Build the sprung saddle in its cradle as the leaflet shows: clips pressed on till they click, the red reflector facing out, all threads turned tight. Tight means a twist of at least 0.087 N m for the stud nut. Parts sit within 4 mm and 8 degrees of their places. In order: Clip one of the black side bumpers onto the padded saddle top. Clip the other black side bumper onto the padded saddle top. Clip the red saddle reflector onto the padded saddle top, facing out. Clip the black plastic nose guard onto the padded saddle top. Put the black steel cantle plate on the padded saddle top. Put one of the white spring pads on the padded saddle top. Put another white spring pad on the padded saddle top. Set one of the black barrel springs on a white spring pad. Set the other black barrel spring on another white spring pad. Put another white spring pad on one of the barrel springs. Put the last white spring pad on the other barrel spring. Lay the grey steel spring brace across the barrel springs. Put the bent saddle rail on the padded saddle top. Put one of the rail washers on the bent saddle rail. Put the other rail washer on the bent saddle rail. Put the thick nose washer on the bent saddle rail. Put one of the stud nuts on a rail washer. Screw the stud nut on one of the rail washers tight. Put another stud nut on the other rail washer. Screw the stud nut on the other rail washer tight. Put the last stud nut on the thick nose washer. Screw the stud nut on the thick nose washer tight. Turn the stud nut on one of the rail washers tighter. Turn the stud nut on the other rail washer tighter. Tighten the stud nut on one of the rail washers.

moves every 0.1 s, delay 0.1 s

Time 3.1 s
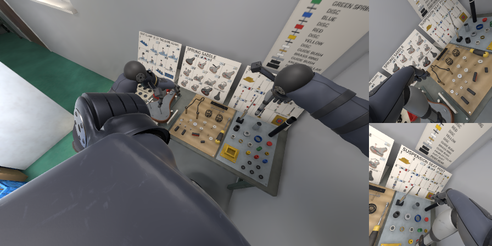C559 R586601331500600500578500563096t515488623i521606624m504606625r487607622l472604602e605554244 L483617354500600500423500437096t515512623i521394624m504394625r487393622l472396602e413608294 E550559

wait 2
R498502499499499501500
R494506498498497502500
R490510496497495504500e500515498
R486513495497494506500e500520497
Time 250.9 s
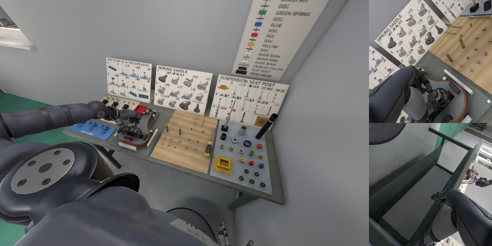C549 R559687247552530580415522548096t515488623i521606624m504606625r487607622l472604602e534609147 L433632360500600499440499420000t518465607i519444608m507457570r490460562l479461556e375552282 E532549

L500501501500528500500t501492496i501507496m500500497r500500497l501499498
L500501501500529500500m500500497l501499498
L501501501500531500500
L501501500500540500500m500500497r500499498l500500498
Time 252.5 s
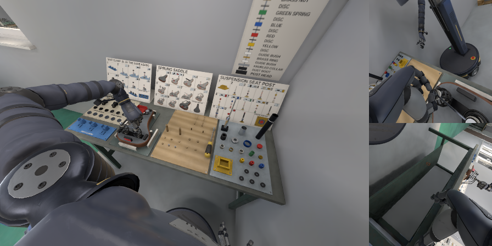C549 R559687247552530580415522548096t515488623i521606624m504606625r487607622l472604602e534609147 L434632359501600500432501573001t518465607i519445608m507455562r490458556l478458551e390555314 E532549

L500500501500457501500t500503500i499497500
L498499500500446500500e475503457
L498499500500443500500
L498498500500443500500t500499500i500497500m500501504r500502502l500501501e480501452
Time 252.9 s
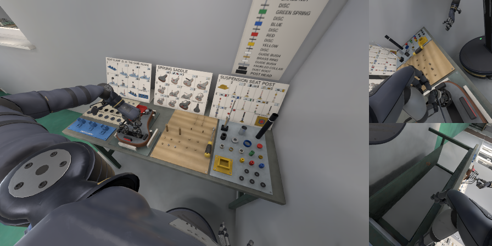C549 R559686247552530580415522547096t515488623i521606624m504606625r487607622l472604602e534608147 L434631359500600500402500521004t518468607i518442608m507455562r490458556l478458551e383554304 E532549

L499498501500445500500m500501506r500502506l501502505
L500499501501454500500r500501505l500502504
L499500500501465500500m500500506r500500504l501502504e494491479
L499500500501471500500m499500506r500500502l501501504
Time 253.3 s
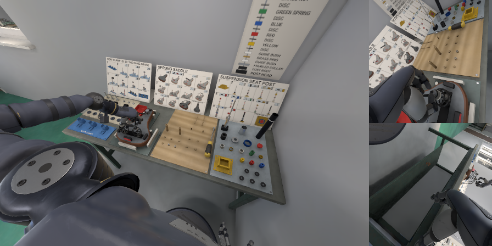C549 R559686247552530580415522548096t515488623i521606624m504606625r487607622l472604602e534608147 L433631360499600499413499451004t518467607i518440608m507456568r490459561l478460555e376552288 E532549

L499500500501473500500r500500502l501501504e499481494
L500500499500474500500t499495500i500505500m500500503r500500504e500486497
L501501499500474500500l500500502e498499494
L500501500500474500500m500500501e496516489
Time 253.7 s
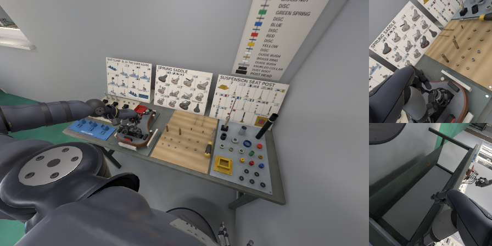C549 R559687247552530580415522548096t515488623i521606624m504606625r487607622l472604602e534608147 L433631360499600499439499421001t517465607i518441608m506456573r490460564l479461559e376547284 E532549

Re501500500 L499500501501474500500t501502500i501505500e497523488
L499500501501478500500t501500498i500502499
L500501501500487500500t501498497i501504497m500500498r500500499l500499498
L500501500499500500500i500502498m500500497r500500497l501500497
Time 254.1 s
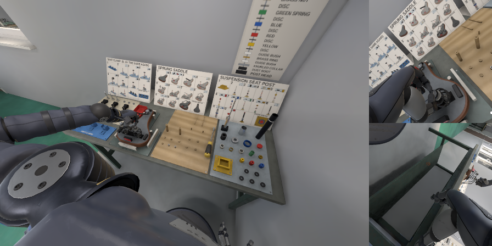C549 R559687247552530580415522547096t515488623i521606624m504606625r487607622l472604602e534609147 L433632360500600500470500405000t517466606i519445607m506456574r490460565l478461559e375555281 E532549

L500500499500514500500t501495498i501504498m500500497
L501500500500523500500t501494498i501505498m500500497r500500497l501500497
L501500500500525500500i501506498m500500497r500500497e504478512
L501501500500526500500t501493497i501507497m500500497l500500498
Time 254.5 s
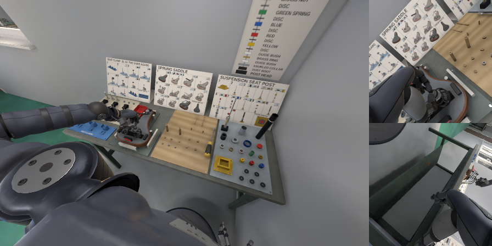C549 R559687247552530580415522548096t515488623i521606624m504606625r487607622l472604602e535609147 L433631360500600500445500417000t517465606i519445608m506456570r490460562l479461556e375548283 E532549

L501501500500526500500m500500497r500500497l500499498
L500501500500525500500t501492496i501508496m500500497l500499498
L500501500500525500500m500500497r500499497l501499498
L501501500500526500500
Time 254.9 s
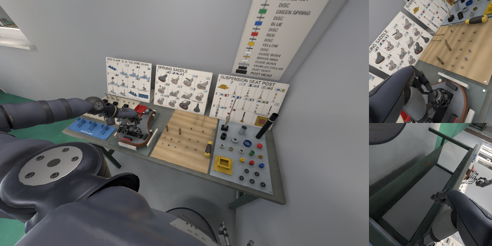C549 R559686247552530580415522548096t515488623i521606624m504606625r487607622l472604602e535608146 L433631360500600500418500443000t517465606i519445608m506456566r490460559l479460553e376549287 E532549

L501501500500533500500m500499497r500499498l500499498
L501501500500543500500
L501501499500551500500
L501501499500555500500r500499499l500499499
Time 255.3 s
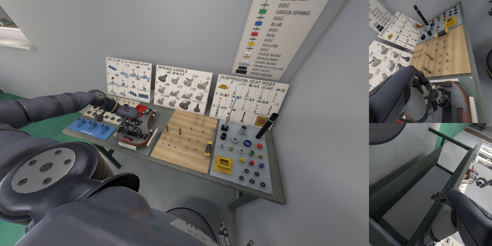C549 R559686247552530580415522547096t515488623i521606624m504606625r487607622l472604602e535608147 L434631360500600500400500498000t517465606i519445608m506455563r490459557l478459551e379553297 E532549

L501501499499557500500
L501501499499556501500
L501501499500547501500t501495498i501505498
L501501499500527501500t500499500i500501500
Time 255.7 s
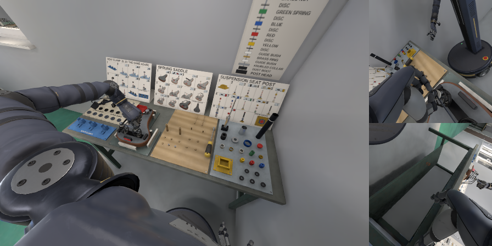C549 R559686247552530580415522548096t515488623i521606624m504606625r487607622l472604602e535608146 L434631359500600500423500564000t518466607i519445608m506455563r490458556l478458551e387554310 E532549

L500500500500501501500t500501500i500499500
L499500500500472501500t499503500i499497500
L499500500500452501500i499496500
L498499501500444500500
